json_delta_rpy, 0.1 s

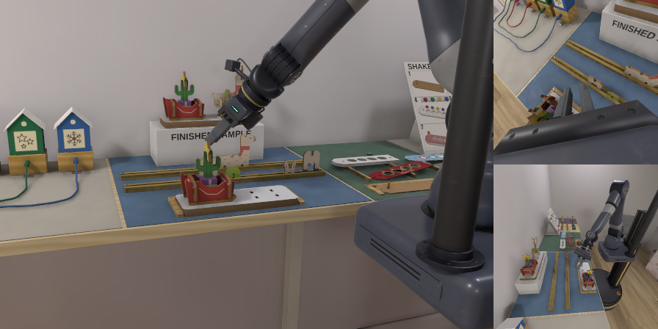R 457 350 128, 44 51 -74, 77 -64 2, 16. Base. Camera -540 629 371, 90 -32 -28, -33 -94 3

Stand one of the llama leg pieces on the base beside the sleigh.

{"arm": {"position": {"x": 5.2, "y": -2.8, "z": -3.5}, "rotation": {"roll": -0.4, "pitch": 0.3, "yaw": 3.9}}}
